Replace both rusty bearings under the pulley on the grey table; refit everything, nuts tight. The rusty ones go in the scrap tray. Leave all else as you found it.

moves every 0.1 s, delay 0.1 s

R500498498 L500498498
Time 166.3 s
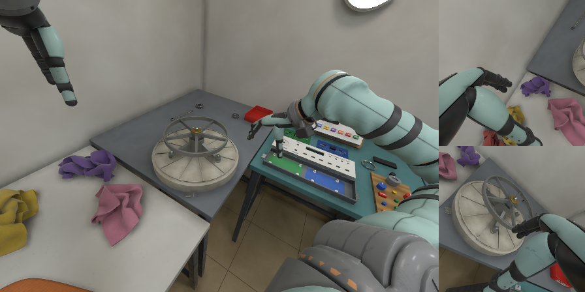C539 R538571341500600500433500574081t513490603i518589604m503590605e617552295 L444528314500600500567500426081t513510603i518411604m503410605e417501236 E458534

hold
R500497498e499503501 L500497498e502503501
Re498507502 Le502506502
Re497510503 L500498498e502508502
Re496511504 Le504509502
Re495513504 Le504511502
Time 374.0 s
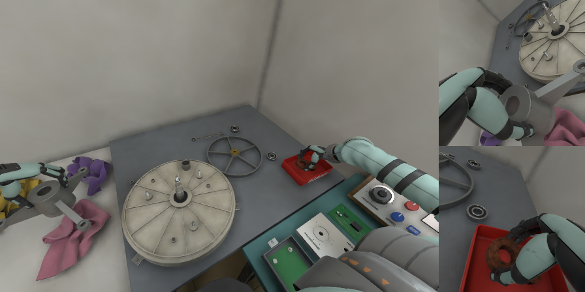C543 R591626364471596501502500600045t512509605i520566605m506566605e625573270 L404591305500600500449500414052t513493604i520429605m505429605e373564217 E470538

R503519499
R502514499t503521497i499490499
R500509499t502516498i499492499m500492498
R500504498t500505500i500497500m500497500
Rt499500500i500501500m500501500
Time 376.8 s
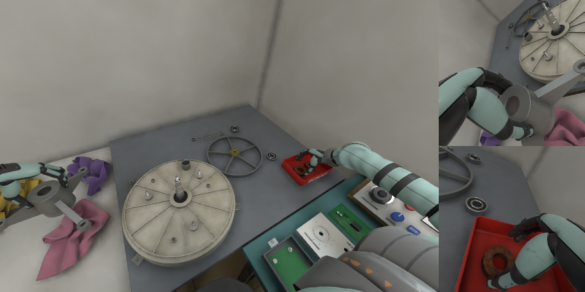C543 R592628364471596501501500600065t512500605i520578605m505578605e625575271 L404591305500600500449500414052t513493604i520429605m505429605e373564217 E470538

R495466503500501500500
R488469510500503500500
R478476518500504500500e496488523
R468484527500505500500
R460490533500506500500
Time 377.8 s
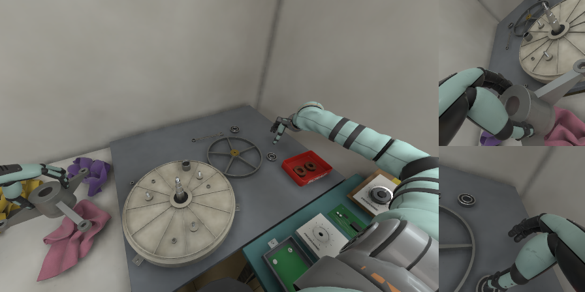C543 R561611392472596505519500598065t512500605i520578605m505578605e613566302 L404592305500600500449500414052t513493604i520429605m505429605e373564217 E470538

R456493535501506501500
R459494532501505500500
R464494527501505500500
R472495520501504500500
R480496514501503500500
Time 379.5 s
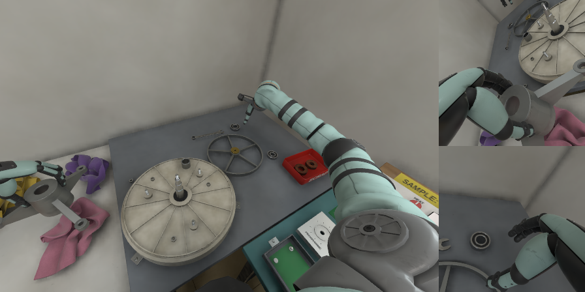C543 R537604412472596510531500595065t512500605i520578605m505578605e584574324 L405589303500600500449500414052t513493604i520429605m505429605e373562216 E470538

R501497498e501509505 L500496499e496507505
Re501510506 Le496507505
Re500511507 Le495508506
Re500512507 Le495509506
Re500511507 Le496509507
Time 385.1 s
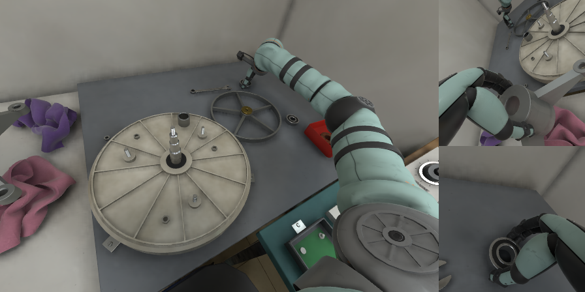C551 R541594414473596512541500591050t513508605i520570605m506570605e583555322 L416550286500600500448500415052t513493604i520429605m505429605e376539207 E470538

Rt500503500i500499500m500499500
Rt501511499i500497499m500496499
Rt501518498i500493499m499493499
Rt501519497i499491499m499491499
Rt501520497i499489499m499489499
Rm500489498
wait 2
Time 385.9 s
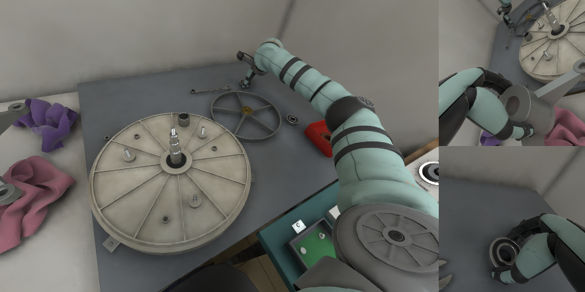C551 R541594414473596512541500591045t513511605i520568605m505569605e583555322 L416550286500600500448500415052t513493604i520429605m505429605e376539207 E470538

R500495499
R500491499
R500485498
R501481498
R501479498
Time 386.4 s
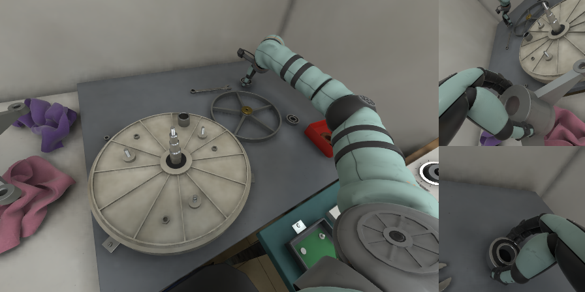C551 R541592414473596512541500591045t513510605i520568605m506568605e583554322 L416550286500600500448500415052t513493604i520429605m505429605e376539207 E470538

R500481498
R500488498
hold
hold
R500498499
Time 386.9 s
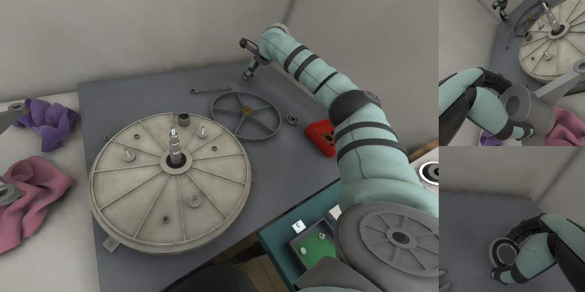C551 R541585414473596512541500591045t513510605i520568605m506568605e583551322 L416550286500600500448500415052t513493604i520429605m505429605e376539207 E470538

hold
R500496498
R500486498
R500474496500499500500
R496464488500495500500
R490460477500489500500
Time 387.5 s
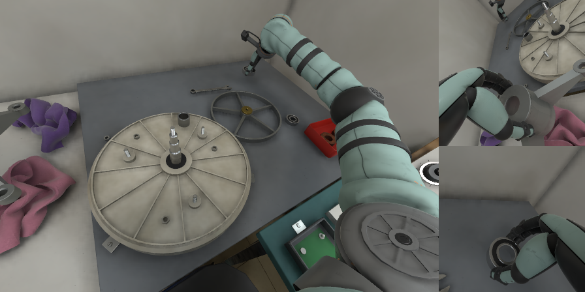C551 R541578413473596511539500592045t513510605i520568605m506568605e583549323 L416550286500600500448500415052t513493604i520429605m505429605e376539207 E470538

R483467463500481500500e518486491
R477476452500475500500e524488487
R474482447500472500500
R473485446499471500500
R473484446499471500500
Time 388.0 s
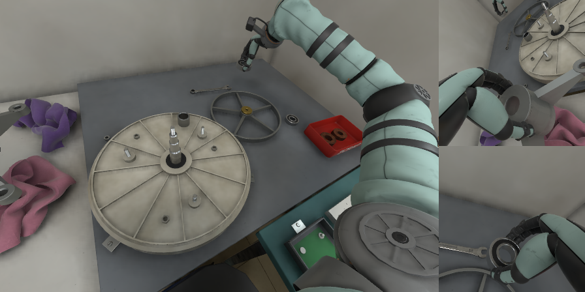C551 R529564390472596500499499600045t513510605i520567605m506568605e594542317 L416550286500600500448500415052t513493604i520429605m505429605e376539207 E470538

R473485445499472501500
R473484445499472501500
R473484445498471500500 Lt504461490i499520498m499520495
R473485446498471500500
R473485446499471501500
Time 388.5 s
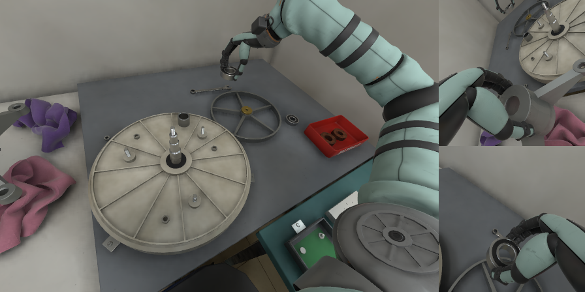C551 R514557360476596485448500585045t513510605i520567605m506568605e599538313 L416550286500600500448500415052t513493604i520428606m504429605e376539207 E470538

R473485446499472501500
R473485446499473500500
R474488449499478500500
R476491452499484501500
R478494455499489501500
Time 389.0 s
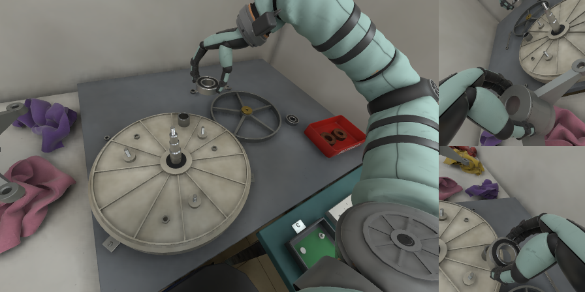C551 R500550332485596476415500553045t513510605i520567605m506568605e594538317 L416550286500600500448500415052t514493604i520428606m504429605e376539207 E470538

R480496458499493500500
R481498460
R482499461500498501500
R485499467500499501500t502520497m499490498
R489499476
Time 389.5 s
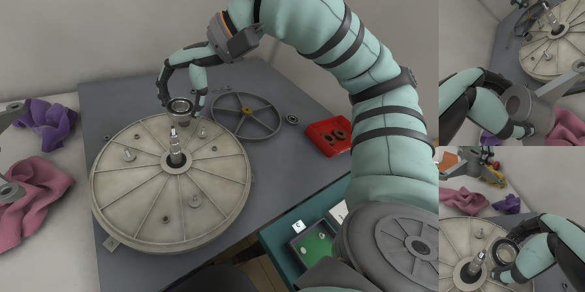C551 R489550310488596475410500544045t513510605i520567605m506568605e584536321 L416550286500600500448500415052t514493604i520428606m504429605e376539207 E470538

R495498486 Lt501461490i499520497m501519495
hold
hold
hold
hold
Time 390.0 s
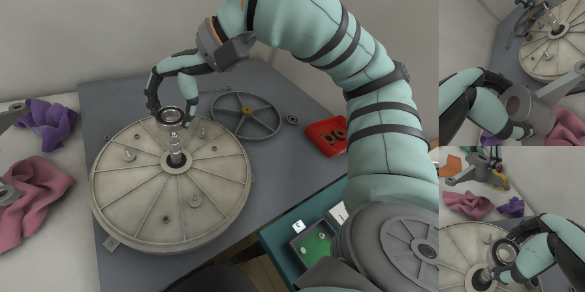C551 R487550305487596474410500545045t513510605i520567605m505568605e581535323 L416550286500600500448500415052t512494604i521429606m505429605e376539207 E470538

R501499499
L501498499
R500499499e499501500 Le501499501
Re500500499 L501498499e502497499
R501498499500500500500e501498497 Le502495498
Re502497497 Le502495498
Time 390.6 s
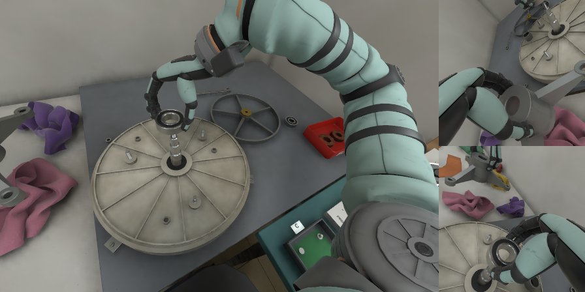C550 R486553306487596474410500544045t513510605i520567605m505568605e580538324 L415553287500600500448500415052t512494604i521429606m505429605e376540208 E470538

R501500499e503495496 Le503494498
Re503495495 Le504493497
Re503494494 Le504491496
Re503494494 Le504491496
Re503494494 Le504492497
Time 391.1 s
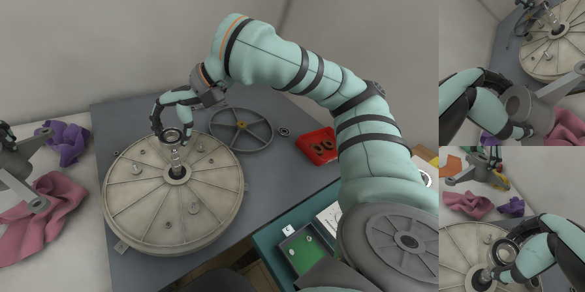C548 R482564312487596474410500544045t513510605i520567605m505568605e579545327 L412564293500600500448500414052t512494604i521429606m505429605e375547210 E470538

Re503494494 Lt504461490e505492497
Re502494493 Le505492497
Re502493493 Le505491497
Re502493493 Le505491497
R502498499e502493493 Le505491497
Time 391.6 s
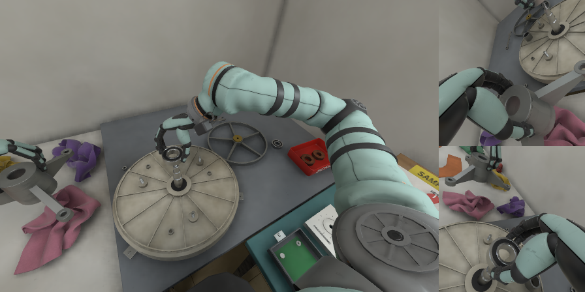C545 R478578318488596473410500544045t513510605i520567605m505568605e576555330 L408578299500600500449500414052t513494604i521429606m505429605e374556213 E470538

Re502494493 L501497499e505492498
R501498499e501495495 Le505493499
Re500495496 L501497499e504494499
Re500496497 Le503495499
R501497499e500497497 L501496499e502496500
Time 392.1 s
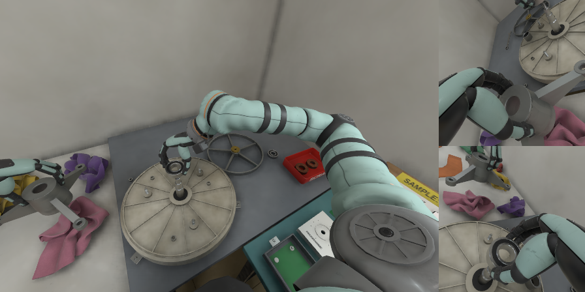C543 R476590323488596473410500543045t513510605i520567605m505568605e575562332 L405590304500600500449500414052t513494604i521429606m505429605e373563216 E470538

Re500498498 Le502498501
Rt500520496m500490498
hold
hold
hold
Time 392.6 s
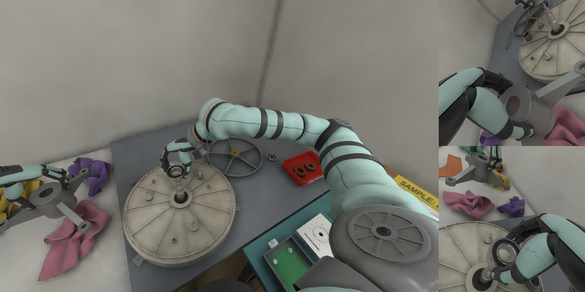C543 R475593324488596474410500543045t512510604i520567605m505568605e574564332 L404593305500600500449500414052t513494604i521429606m505429605e374565217 E470538

hold
R501505499
R501512499 Lt505461490i497520497
R502515499
R502515499501500501500
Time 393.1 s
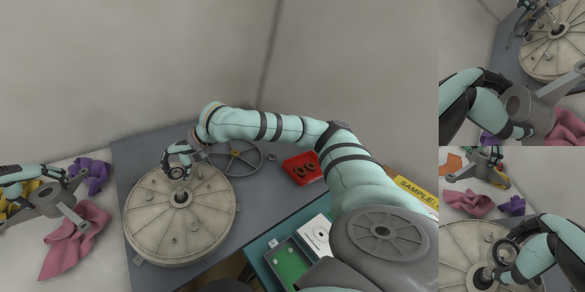C543 R475596325488596474410500543045t512510604i520567605m505568605e575566331 L404592305500600500449500414052t513494604i521429606m505429605e374565217 E470538

R501514499
R501513499
R501513498
R501514498 Lt501461489
R501514499t502520497
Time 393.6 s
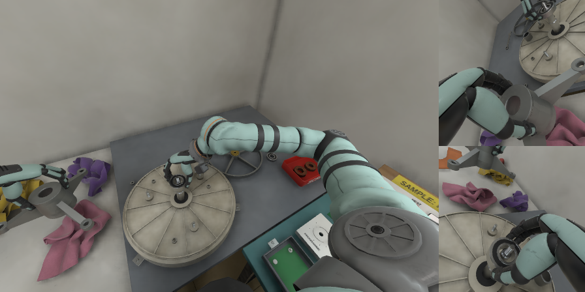C543 R475605324487596474410499543045t512510604i520567605m505568605e576572330 L404592305500600500449500414052t515494604i520429606m504430605e374565217 E470538

R501514499
R501514499
R501514499
R501514499
R501514499 Lt500461490
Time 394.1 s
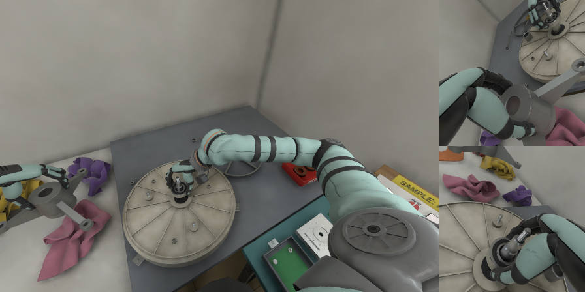C543 R475614324487596474410499543045t512510604i520567605m505568605e576578328 L404592305500600500449500414052t515494604i520429606m504430605e374565217 E470538

R501511499
R501508499
R501507499
R501506499
R501503499
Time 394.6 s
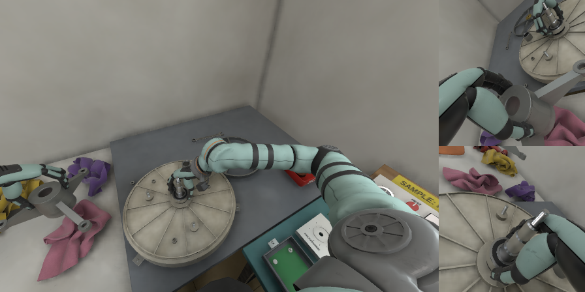C543 R475621324487596474410499543045t512510604i520567605m505568605e576582326 L404592305500600500449500414052t513494604i520429606m504429605e374565217 E470538

hold
hold
hold
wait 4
R501498499500499500500t501510499i499495499m500495499
Rt500499500i500499500m500499500
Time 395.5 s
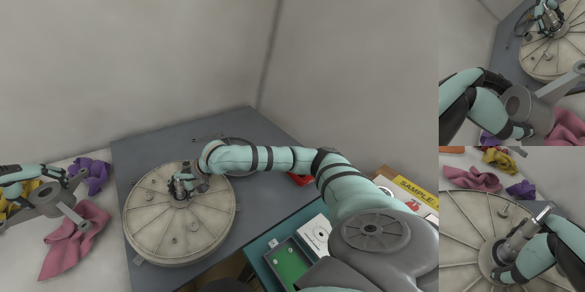C543 R475622324487596474410499543045t512510604i520567605m505568605e576583325 L404592305500600500449500414052t512494604i520429606m504429605e374565217 E470538

Ri500501500m500501500
Rt500499500i500502500m500502500
Rt500499500i500502500m500502500
Rt500498500i500503500m500503500
Rt500492500i500508500m500508500
R501497500t500503500i500498500m500497500
R501487499t500507500m500496500
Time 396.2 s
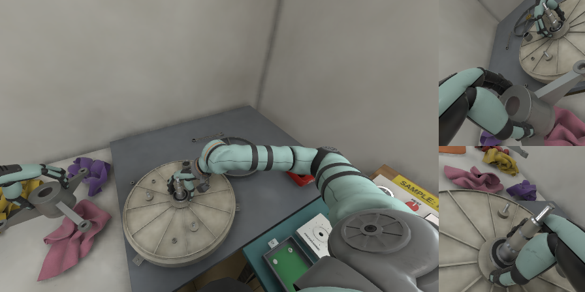C543 R475622324487596474410500543055t512505605i520573605m505573605e576583326 L404592305500600500449500414052t512494604i520429606m504429605e374565217 E470538

R501476499t500502500i500499500m500498500
R501467499t500503500i500498500m500497500
R501462499t500507500i500496500m500496500
R501460499t500501500i500498500m500498500
R501460500t500505500i500497500m500497500e496480507
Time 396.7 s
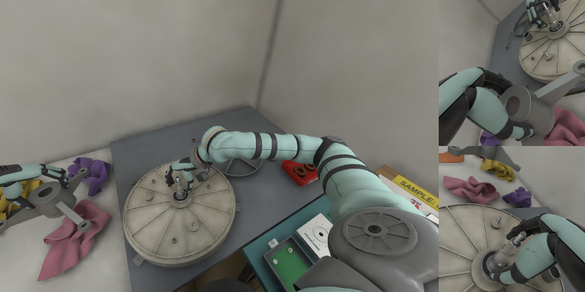C543 R475609325487596474410499543045t513511605i520569605m505568605e576574329 L404592305500600500449500414052t512494604i520429606m504429605e374565217 E470538

R500464505t500498500i501500500m500501500
R500470513m500501500
R501489529500501500500i500501500m500501500
R501509543
R501519550
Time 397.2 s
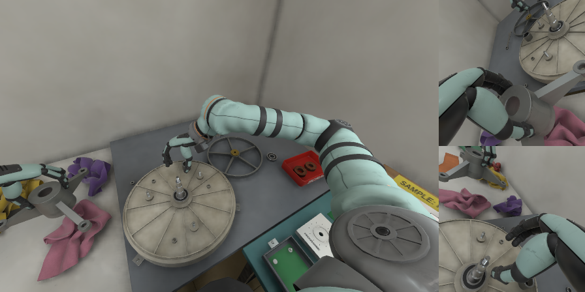C543 R475594332487596474410500543044t513511605i520567605m505568605e575565332 L404592305500600500449500414052t512494604i520429606m504429605e374565217 E470538

R501522550500501500500
R501524540
R501525527
R501524514
R501521505
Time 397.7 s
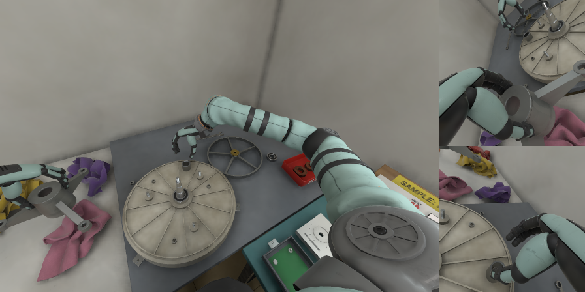C543 R475606355487595473410500544045t512511605i520568605m505568605e571572331 L405592305500600500449500414052t512494604i520429606m504429605e374565216 E470538

R501511500
R501503499
hold
hold
R500506499
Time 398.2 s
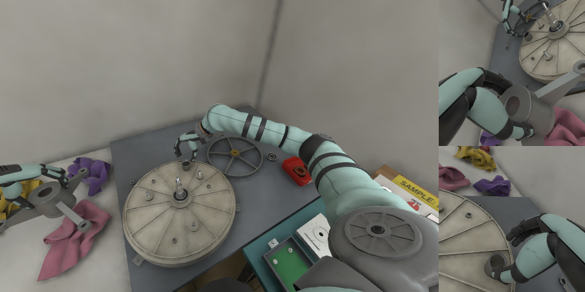C543 R475612357487596474410500544045t512511605i520568605m505568605e570576330 L405592305500600500449500414052t512494604i520429606m504429605e374565217 E470538

R499515500
R500517500
R501516500
R501513499
R501509499t500503500i500497500m500497500
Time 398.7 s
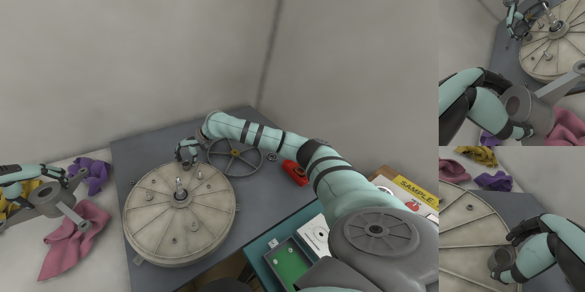C543 R475620357487596474410500544045t512511605i520568605m505568605e569580329 L405592305500600500449500414052t512494604i520429606m504429605e374565217 E470538

R501504499t500505500i500495500m500495500
Rt500505500i500495500m500495500
Rt500505500i500495500m500495500
Rt500505500i500495500m500495500
Rt500505500i500495500m500495500
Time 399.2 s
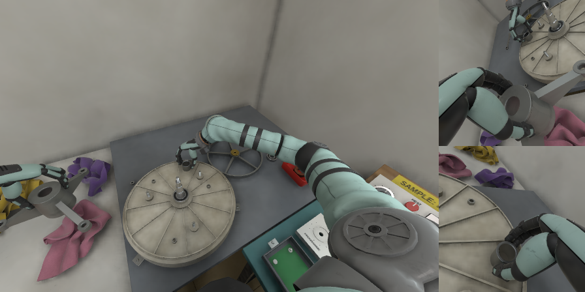C543 R475623357487596474410500544034t513516605i520562605m505562605e569581329 L405592305500600500449500414052t512494604i520429606m504429605e374565217 E470538

Rt500505500i500495500m500495500
Rt500501500i500499500m500499500
Rt501508498i500496499m500497499
Rt501516496i499493498m500494498
Rt502520494i499491497m500492497
hold
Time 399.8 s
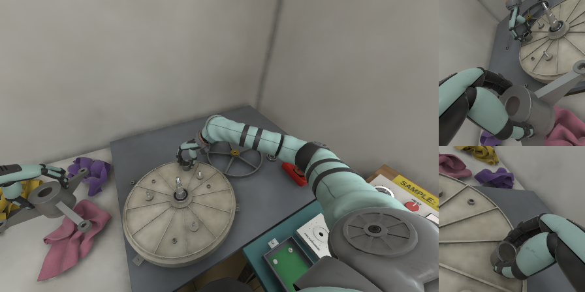C543 R475623357487596474410500544027t513519605i520559605m505558605e569581329 L405592305500600500449500414052t512494604i520429606m504429605e374565217 E470538

Rt502519494i499489497m499490496
Rt502519495
Rm500490497
hold
hold
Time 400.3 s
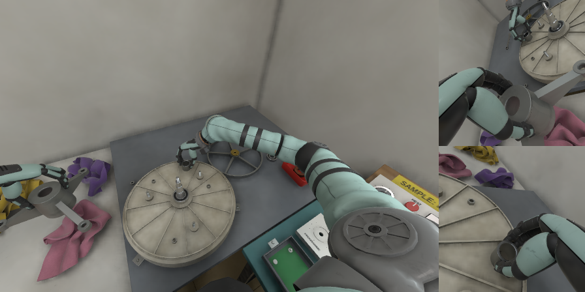C543 R475623357487596474410500544026t513520604i521558605m505558605e569581328 L405592305500600500449500414052t512494604i520429606m504429605e374565217 E470538

R501495499
R501491499
R501486499
R501482499
R500481499
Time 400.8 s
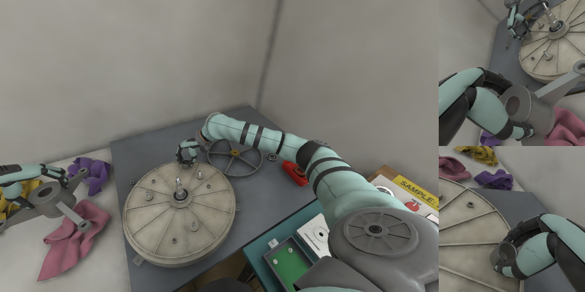C543 R475620357487596474410500544026t513520604i521558605m506558605e569580329 L405592305500600500449500414052t512494604i520429606m504429605e374565217 E470538

R500482499
R501488499
hold
hold
hold
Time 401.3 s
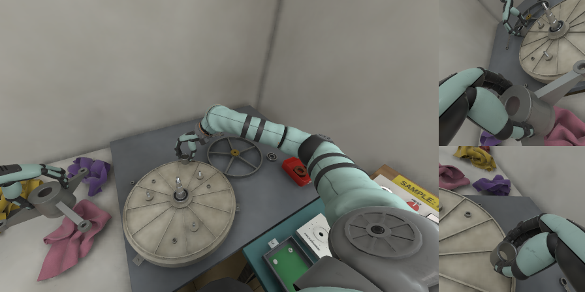C543 R475613357487596474410500544026t513520604i521558605m506558605e569576330 L405592305500600500449500414052t512494604i520429606m504429605e374565217 E470538

R501487495
R501474490
R501462484500499500500
R501455477
R501458465
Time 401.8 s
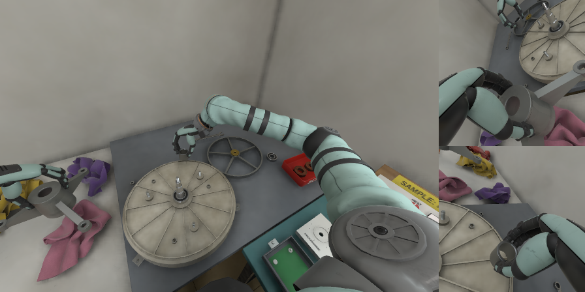C543 R475601352487596474410500544026t513520604i521558605m506558605e571571331 L405592305500600500449500414052t512494604i520429606m504429605e374565216 E470538

R501466454
R501480451
R501493453
R502502463e501505499
R501506475
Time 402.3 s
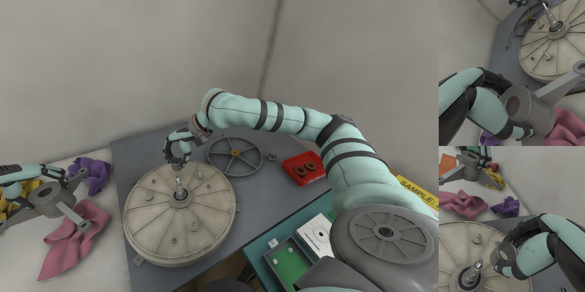C543 R475590329487596475410500544026t513520604i521558605m506558605e575562332 L405592305500600500449500414052t512494604i520429606m504429605e374565217 E470538

R501511487
R501513495
R501508498
Rt503520494
hold
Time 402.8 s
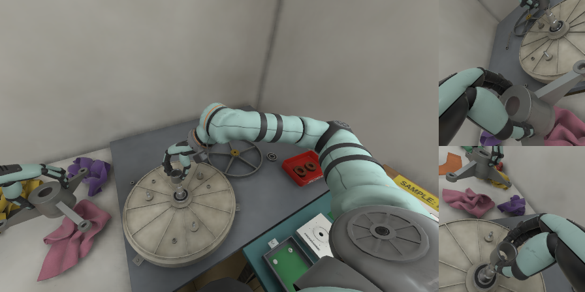C543 R475595324487596474410500544026t513520604i521558605m506558605e575566331 L404592305500600500449500414052t512494604i520429606m504429605e374565217 E470538

hold
R501505499
R501512499
R501514499 L501497499
R501513499
